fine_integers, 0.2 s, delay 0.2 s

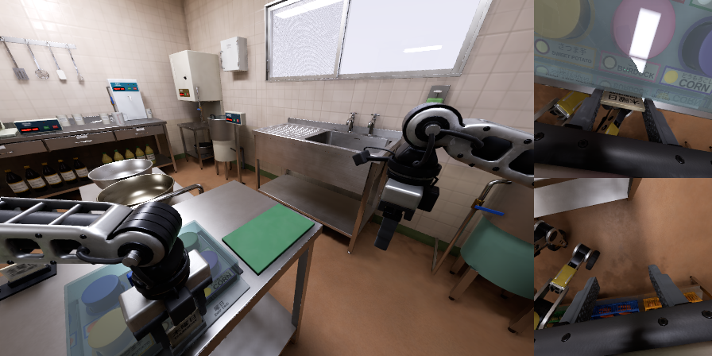R 389 -265 172, 0 0 -100, 71 -70 0, 69. L 308 130 60, 0 1 -100, 68 -73 -1, 55. Base. Camera 131 -6 429, 89 -6 -45, -7 -100 0
38851,-26469,17191,28978,12131,43,6906,30809,12970,6049,-29171,-11464,-8,5489,0,0,0

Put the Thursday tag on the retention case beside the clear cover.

38851,-26460,17194,28968,12128,22,6906,30778,13023,5573,-29224,-11464,-49,6989,0,1,3
